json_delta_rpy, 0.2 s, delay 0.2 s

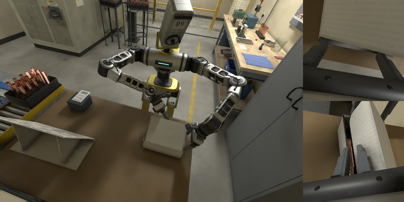R 413 109 944, 39 68 -62, 85 -1 52, 15. L 507 236 911, -1 -36 -93, -100 3 0, 98. Base. Camera 973 89 1630, -70 -12 -70, -24 97 7

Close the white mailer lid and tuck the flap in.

{"right": {"position": {"x": -3.6, "y": 0.2, "z": -9.0}, "rotation": {"roll": 1.4, "pitch": 6.8, "yaw": 0.6}}}
